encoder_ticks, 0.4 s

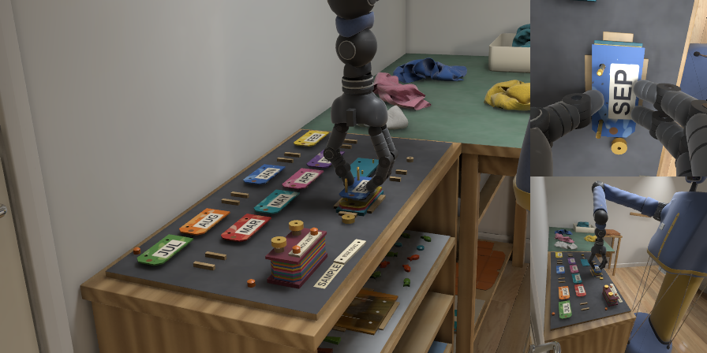R joints 102 29 -117 126 -68 -3 -8, 566 -96 67, -1 -1 -100, -98 -21 2, 30, tips 0 -27 176, 15 25 178, -15 25 178. Torso joints 704. Base. Camera -189 1099 617, 60 -72 -36, -78 -62 -6
3207,2383,718,3485,1278,2013,1953,30,0,-27,176,15,25,178,-15,25,178,704,0,0,2048

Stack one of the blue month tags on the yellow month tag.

3196,2381,711,3480,1283,2000,1948,15,0,-17,174,15,16,176,-15,16,175,705,0,0,2048
